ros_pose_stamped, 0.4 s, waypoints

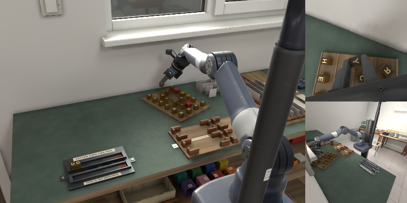R 824 -11 82, 44 39 -81, 66 -75 1, 23. Base. Camera -387 527 728, 80 -32 -50, -36 -93 1
pose: {position: {x: 0.8237, y: -0.0113, z: 0.0822}, orientation: {x: -0.889, y: -0.337, z: -0.290, w: 0.107}}
gripper: {position: 0.0230}
base: {forward: 0.0000, left: 0.0000, turn_left: 0.000}

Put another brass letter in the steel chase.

pose: {position: {x: 0.7563, y: 0.0668, z: 0.0990}, orientation: {x: -0.870, y: -0.385, z: -0.283, w: 0.124}}
gripper: {position: 0.0000}
base: {forward: -0.0001, left: -0.0002, turn_left: 0.000}
